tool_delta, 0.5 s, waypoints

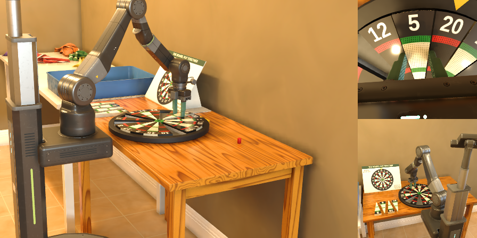R 13 652 2375, 0 100 0, 72 0 -70, 40. Base. Camera 700, 1 28 96, 100 -2 0

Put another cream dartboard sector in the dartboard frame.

R499497488500500500514 B500500500
